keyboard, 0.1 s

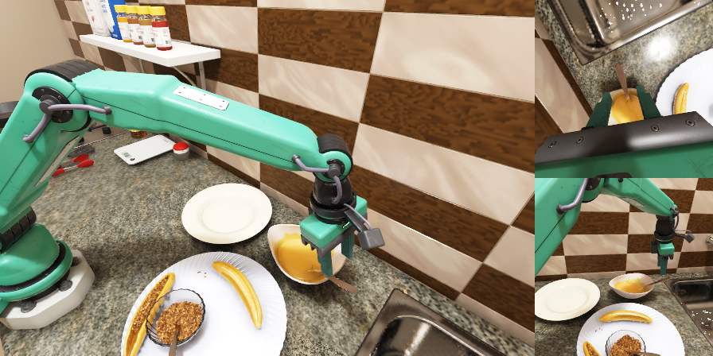R 129 399 313, 19 98 -1, -79 15 -60, 44. Camera 558, 0 57 82, 100 0 0

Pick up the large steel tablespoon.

> d3 f12 s1 x7
